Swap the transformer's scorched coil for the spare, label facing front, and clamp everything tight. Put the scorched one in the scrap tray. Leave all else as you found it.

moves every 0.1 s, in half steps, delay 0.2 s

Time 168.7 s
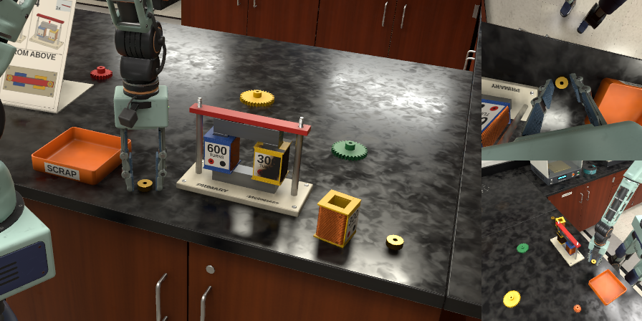C529 R463658507500600500401500488042e451514463

R516402501500562500500
R527396503500576500500
R541400506501586501500
R554406507500590503500
R565414507499592501500
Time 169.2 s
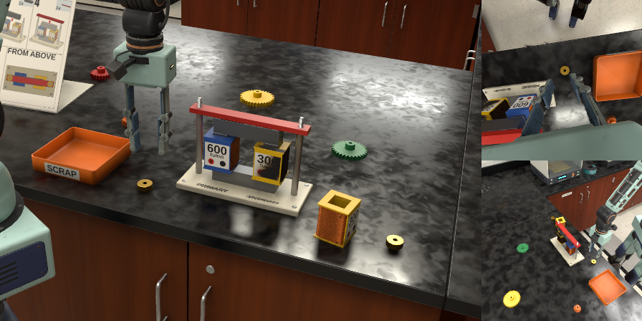C529 R467635508501600500405501531042e440504450

R575422510499596499500
R584432510500596500500
R592442510500592500500
R601458510500588500500
R604476510499580499500
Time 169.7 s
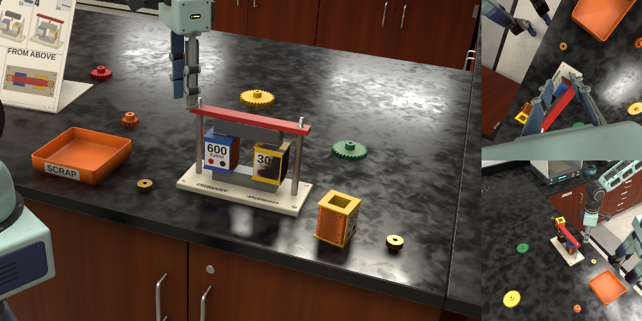C529 R484612510500600500463500593042e438503447

R588498509499566499500
R564522508500550500500
R535534503501530499500
R514532502
R501522501
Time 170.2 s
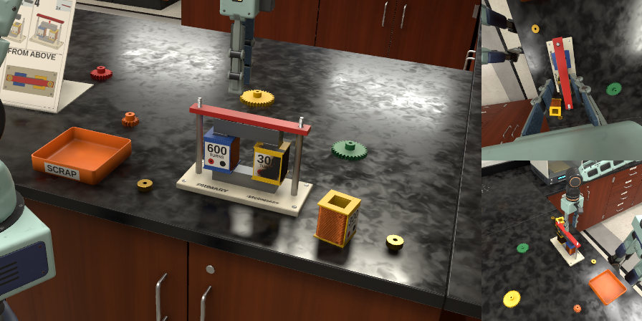C529 R508608513499600500530501595042e449510456

hold
hold
hold
hold
hold
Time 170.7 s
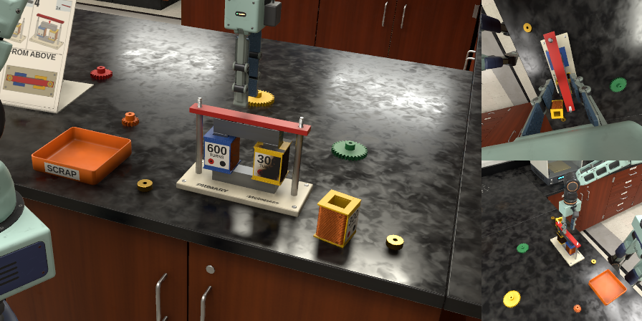C529 R510613513500600500535500594042e450511458

R499520499
R499540499
R500546500
R500538500
R499522499
hold
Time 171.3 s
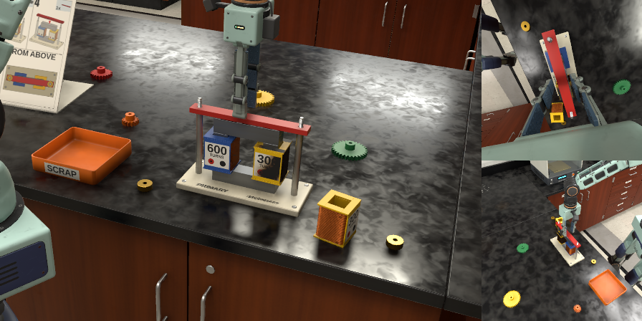C529 R510620513500600500535500594042e452512459

R500500500
hold
R500500500500500500460
R500500500500500500460
R500500500500500500460
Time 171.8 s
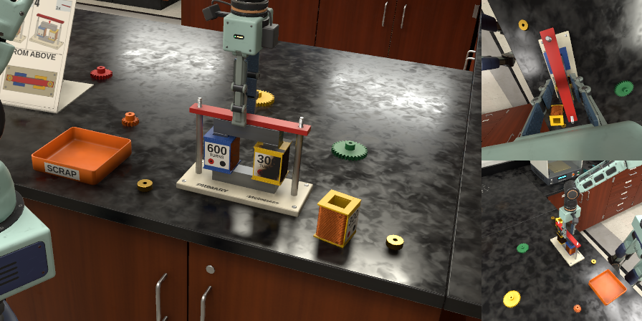C529 R510622513500600500535500594042e452513460

hold
hold
hold
R500498500
R500486500
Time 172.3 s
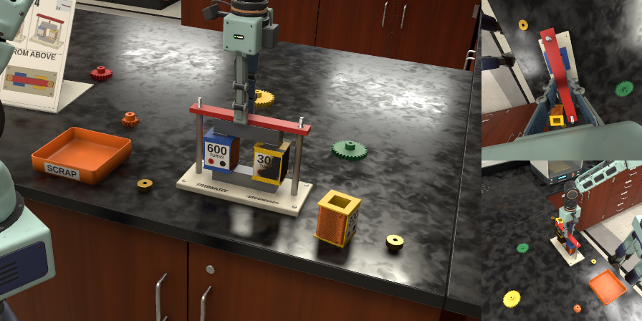C529 R510622513500600500535500594025e452513460

R500472500
R500462500
R500458500
R501458501
R500462497
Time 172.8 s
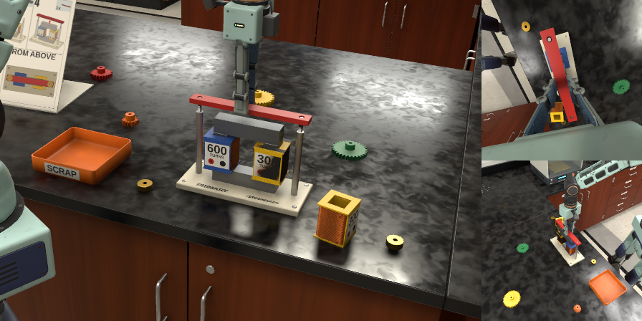C529 R510616513500600500535500594025e451512459

R494474486
R491488472
R485516455
R481540447
R479558444
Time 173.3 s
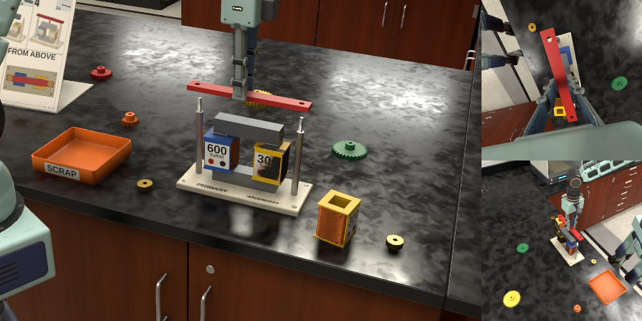C529 R508610509500600500535499594025e448509455

R480568445
R482576450
R485580455
R486582462
R488586466
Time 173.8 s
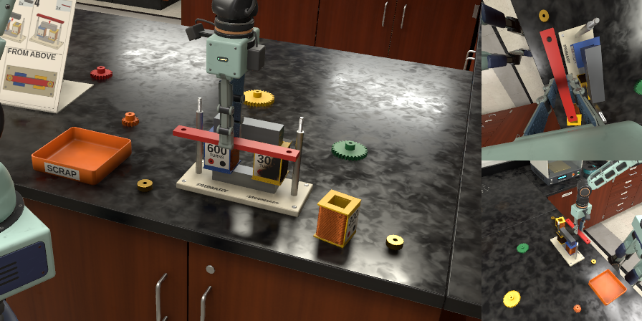C529 R503628494500600500535500594025e447507451

R491588475e539524517
R492584485
R495570490500502500500
R497552494
R499534499
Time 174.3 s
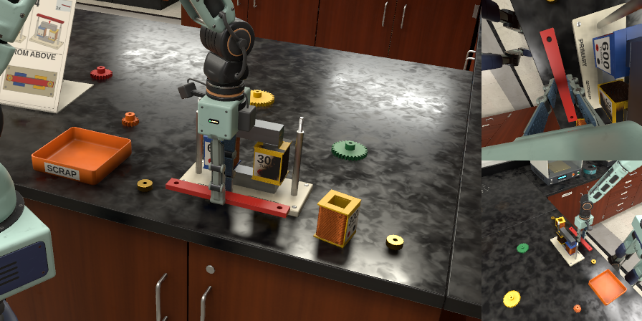C529 R500652487500600500535500594025e456512455

R500518500
R500512500
R500510500
R500506500
hold
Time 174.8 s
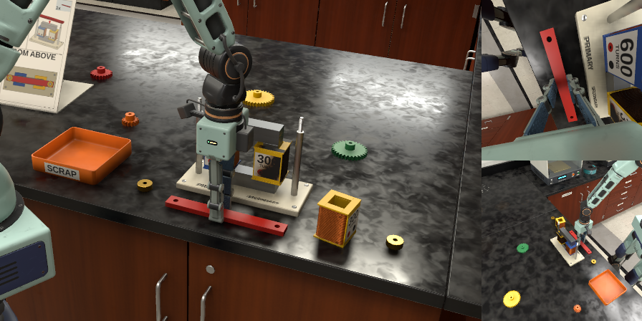C529 R500659487500600500536500593025e460517459

hold
R500504500500500500521
hold
hold
hold
hold
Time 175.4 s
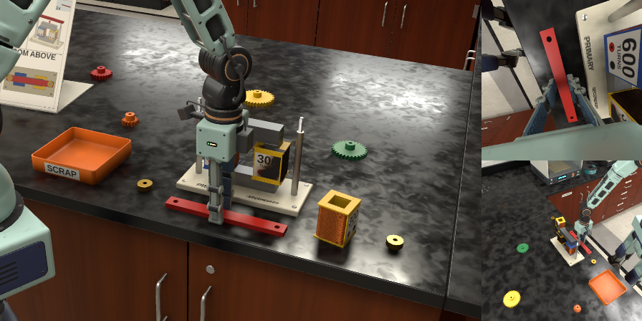C529 R500660487500600500536500593032e461517459

hold
R500490500
R500472500
R500446500
R501422501
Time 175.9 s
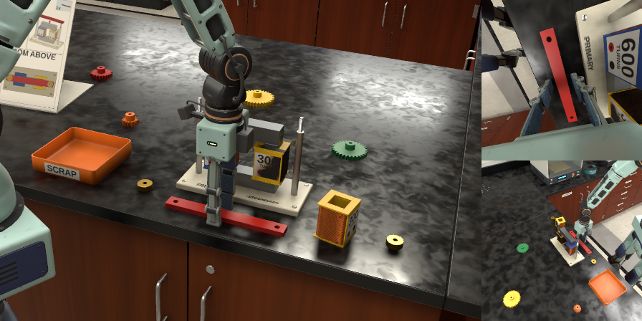C529 R500659487500600500536500593046e460517459

R503406508
R506404514
R511402524
R515406531
R520410540
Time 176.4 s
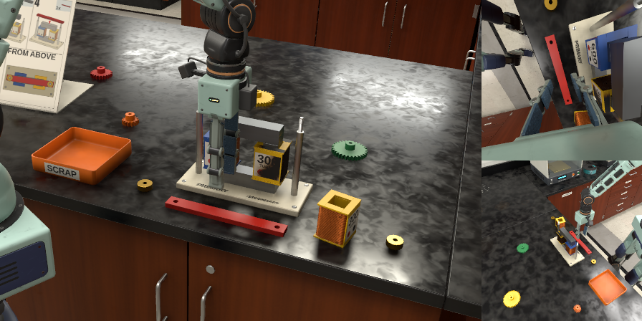C529 R501638488500600501536499593046e449508451

R523416552
R529430563
R532448571
R529474568
R523502554500498500500
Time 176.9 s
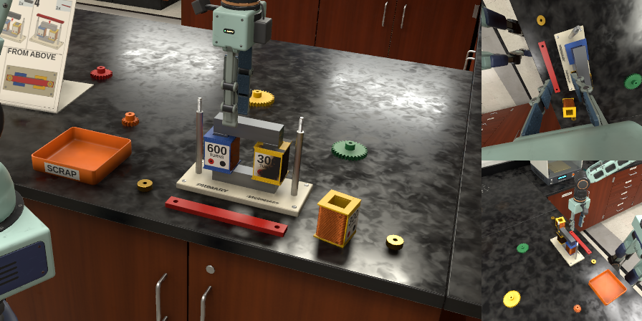C529 R507614500500600500536500593046e446506450

R514520532
R505526513
R500522503
hold
hold
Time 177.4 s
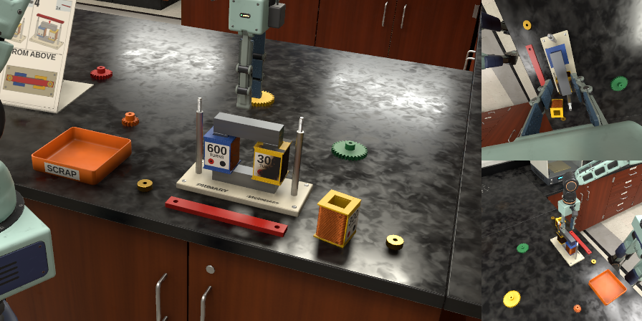C529 R512614512500600500535500594046e451512458

hold
hold
hold
R500518500
R500534500
R500544500
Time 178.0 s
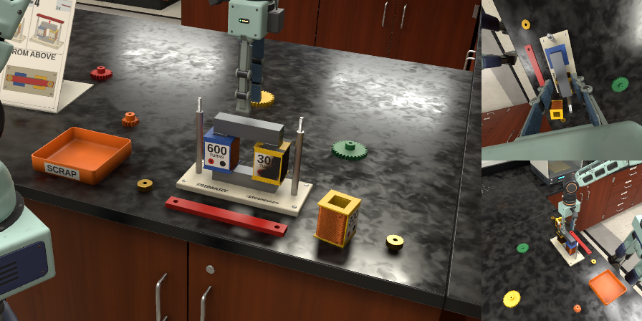C529 R511615512500600500535500594046e452512458

R501544501
R500538500
R500532500
R500518500
hold
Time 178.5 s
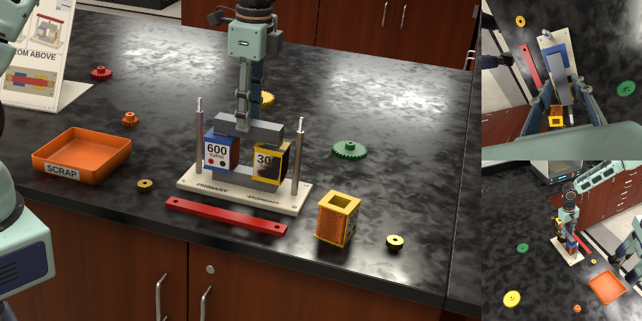C529 R512626512500600500535500594046e454514461

hold
R500500500
hold
R500500500500500500460
R500500500500500500460
R500500500500500500460
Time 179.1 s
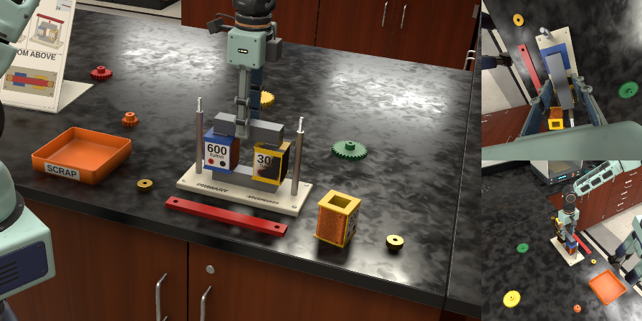C529 R512628512500600500535500594046e455515462

R500500500500500500460
hold
hold
hold
hold
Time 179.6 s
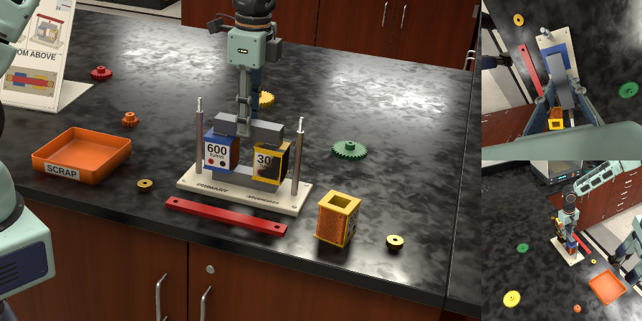C529 R512628512500600500535500594030e455515462

R500492500
R500478500
R503464508
R509460522
R517474541
R524498559
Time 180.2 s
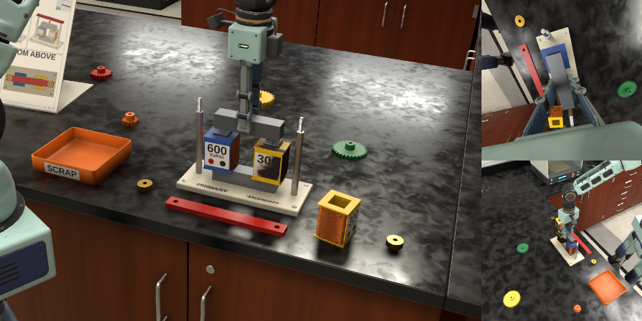C529 R512625513500600500535500594029e454515461

R526522569
R526544566
R524560559
R518570548
R514574535
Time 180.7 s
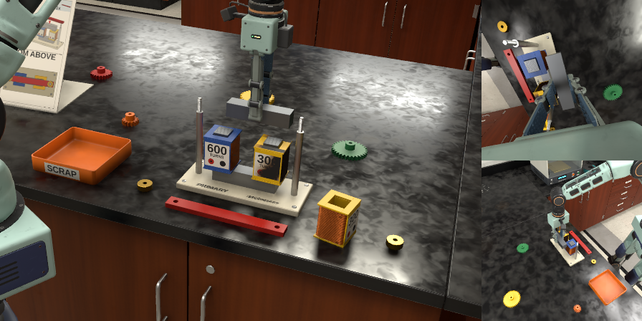C529 R518628528499600499535501594029e461525471

R511578524
R506572514501502499500
R503556506
R501536501
R499520499
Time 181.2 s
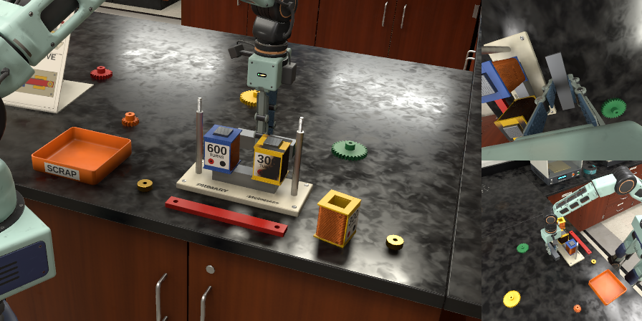C529 R522650537499600499535501594029e468541481

R500508500
R499506499
R499504499
Re507500496
hold
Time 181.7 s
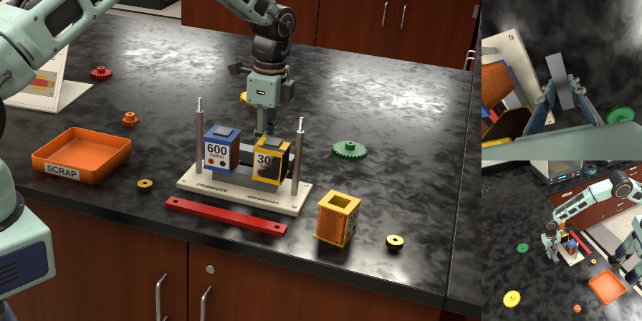C529 R522658538500600500536500593029e469545483

hold
R499502499500500500540
R499502499500500500540
R499502499500500500540
R500502500500500500534
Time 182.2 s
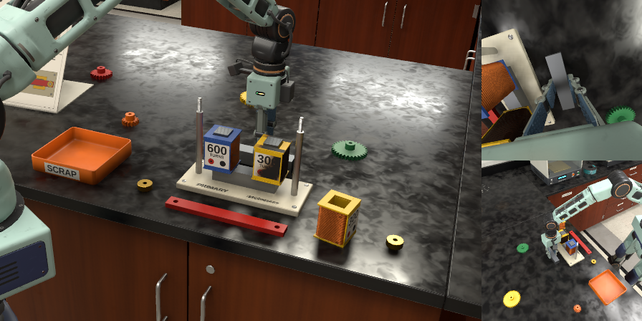C529 R522658538500600500536500593031e470545482

hold
hold
R500498500
R500490500
R500478500
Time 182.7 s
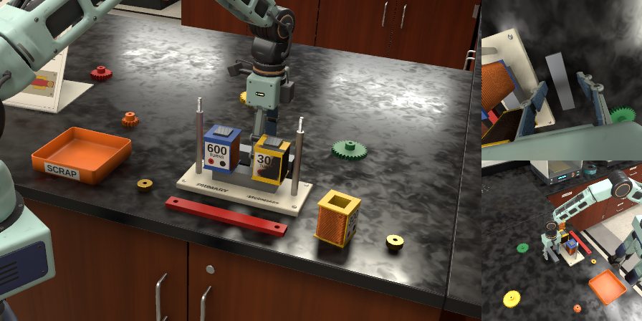C529 R522658538500600500536500593074e470545482

R500464500
R499452499
R500434497
R500418494
R502408489
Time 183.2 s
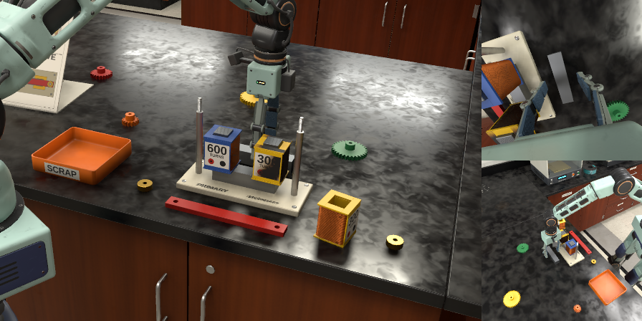C529 R522651538500600500536500593074e468541481

R502410480
R502416466
R501422455
R502438439
R505452428
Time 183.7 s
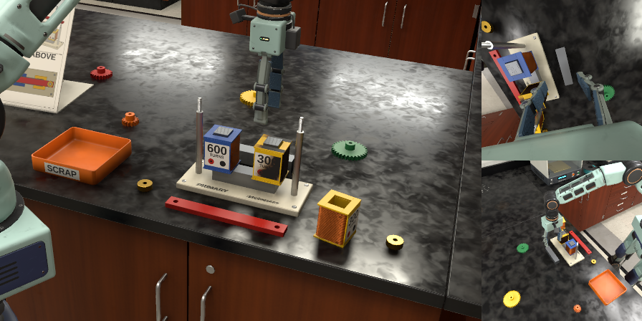C529 R522627533500600500535499593074e464529473

R505476419
R505500419
R502522439
R502534460
R501534482
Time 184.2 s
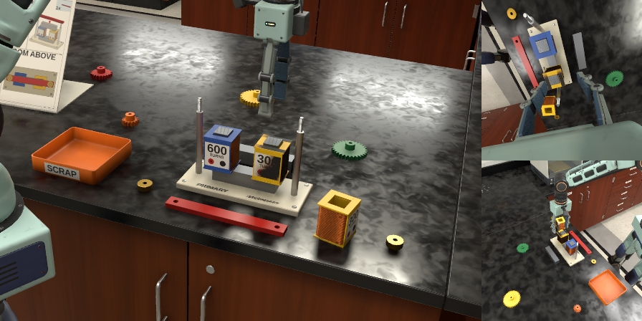C529 R523617513500600501536499593074e459517461

R501528493
R500514500
hold
hold
hold
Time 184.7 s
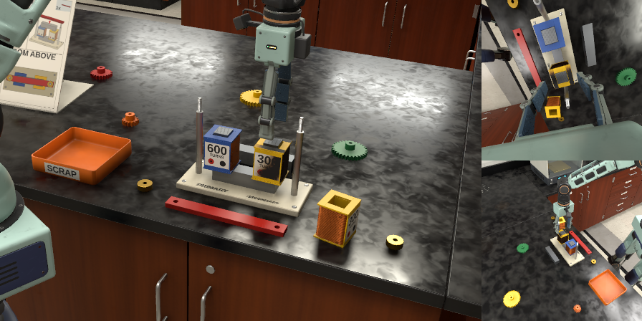C529 R523625508500600500536500593074e460517460

hold
R500518500
R500536500
R500546500
R500546500
R500540500
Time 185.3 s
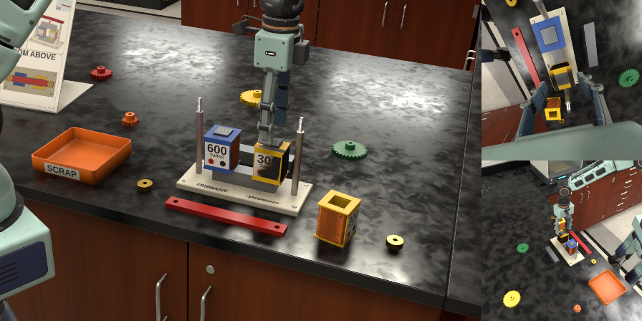C529 R523628508500600500536500593074e461518461

R500532500
R500518500
hold
hold
R500500500
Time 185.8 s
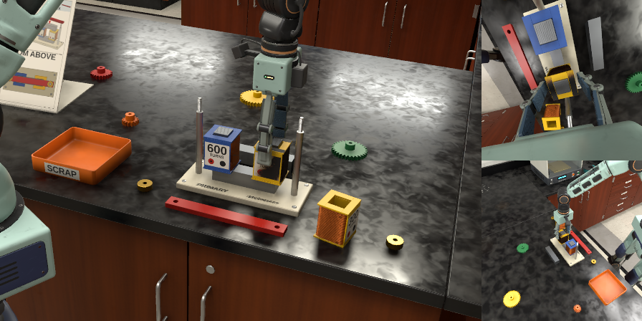C529 R523638508500600500536500593074e464522463

R500500500500500500460
R500500500500498500460
R500500500500498500460
R500500500500500500460
R500500500500502500490
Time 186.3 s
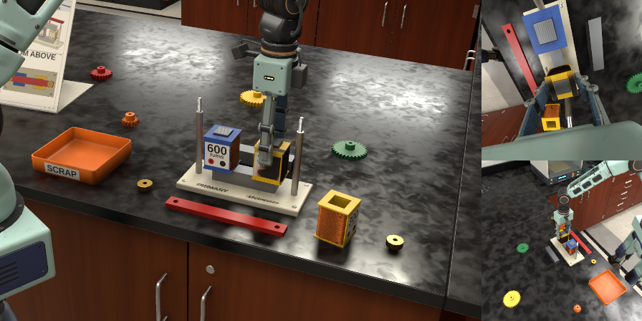C529 R523638508500600500535500594058e464522463

R500500500500500500490
R500498500500500500490
R500480500
R500460500
R500442500
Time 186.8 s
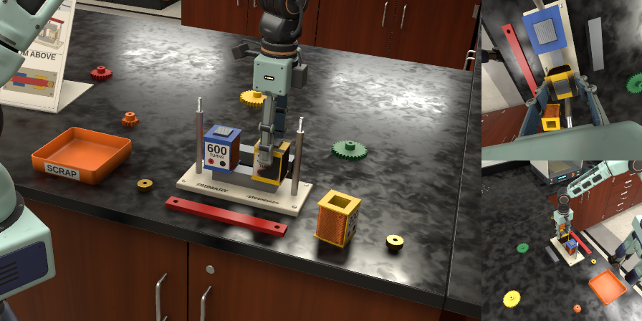C529 R523638508500600500535500594057e464522463

R500436500
R500436500
R501434499
R500434500
R497436500
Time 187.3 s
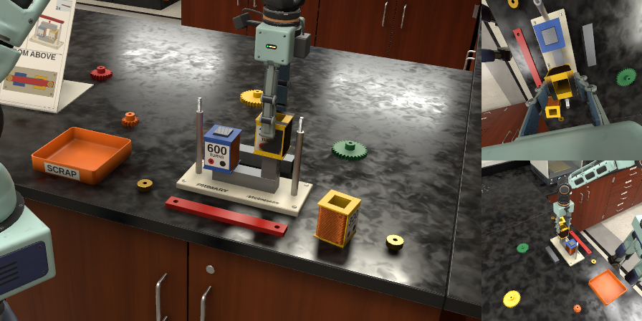C529 R523623508500600500535500594057e460517460

R482438505500496500500
R462438511500492500500
R434448520500488500500
R413458525500484500500
R403470527500484500500
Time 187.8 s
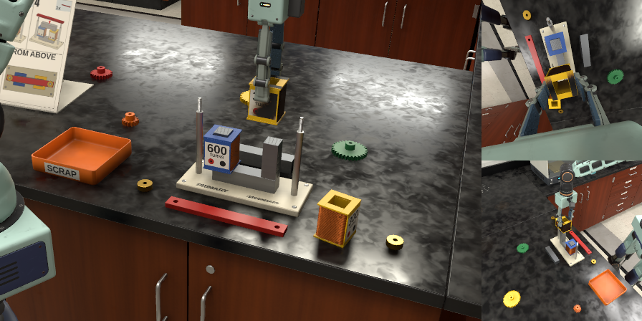C529 R518606509500600500531500595057e454512456

R402478528499484501500
R405486528499482501500
R403492530499482501500
R399496528501482501500
R398502530501480501500
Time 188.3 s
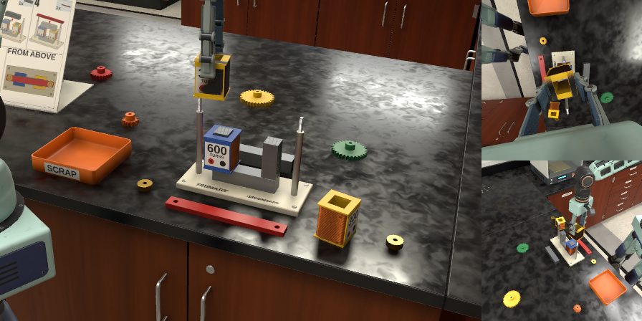C529 R491600517501600500515500599057e440505451

R399506528499480501500
R402512528499480501500
R402518528501480501500
R403522527501482501500
R407528528500482500500
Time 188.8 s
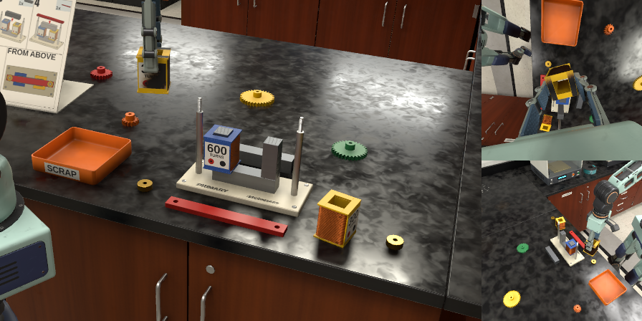C529 R464603525500600500497500600057e431502449

R407540528499482501500
R413550525500482503500
R420560521501482501500
R434570518501484501500
R448578514500486500500
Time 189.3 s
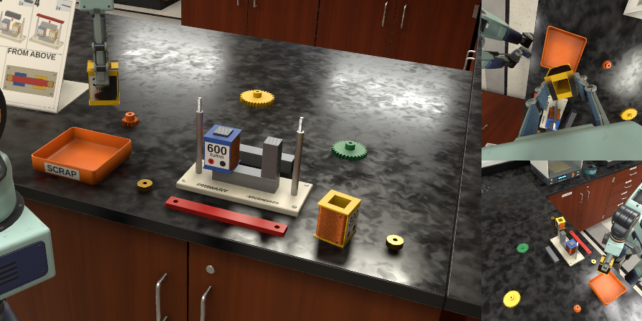C529 R439614532500600500480500598057e427503454

R468576511500488500500
R483564503501490501500
R494546500
R500528500
R501512499
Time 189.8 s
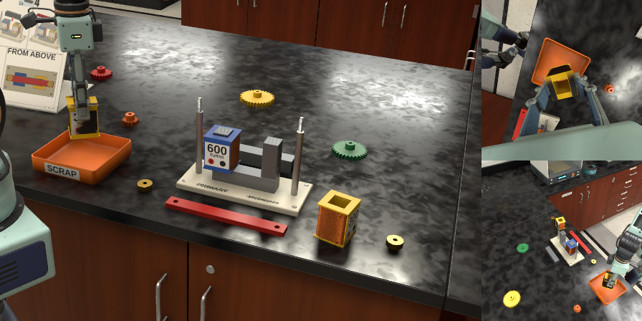C529 R429634534500600500468500595057e427508466

hold
hold
hold
hold
R498516496
R498534490
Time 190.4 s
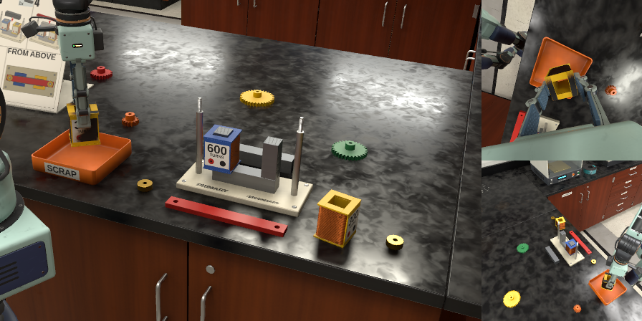C529 R429637534500600500469500595057e428510468

R497542486e510512518
R498538487
R500530492
R500522497
R500510500
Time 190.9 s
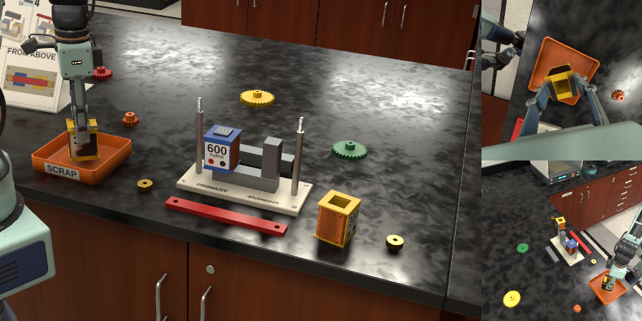C529 R428645532500600500469500595057e429512471

hold
hold
R500504500500500500517
hold
hold
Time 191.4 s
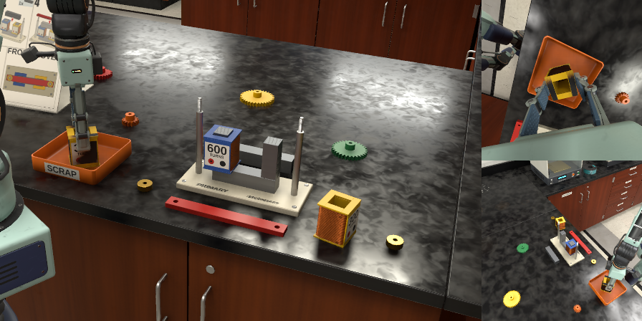C529 R428648532500600500469500595057e429513473

hold
hold
hold
R500492500
R500482500
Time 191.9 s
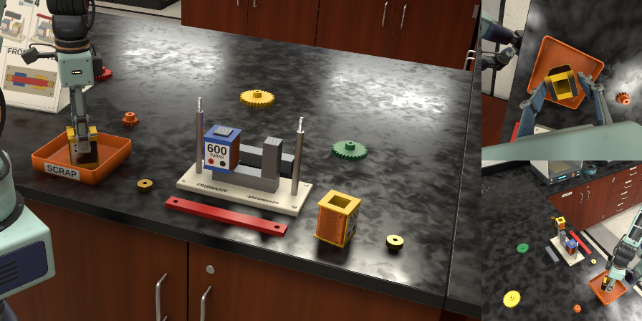C529 R428649532500600500469500595074e429513473

R500468500
R500456500
R510442495500496500500
R524430489499494501500
R546430480499492501500
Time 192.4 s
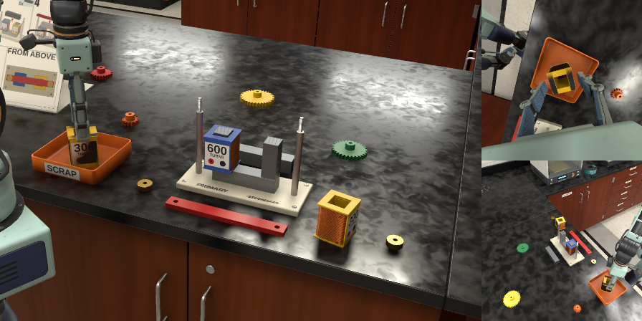C529 R428640531500600500468500595074e429510469

R568440468500488500500
R584456461500488500500
R591470459497488500500
R594478459497486500500
R594484459499486499500
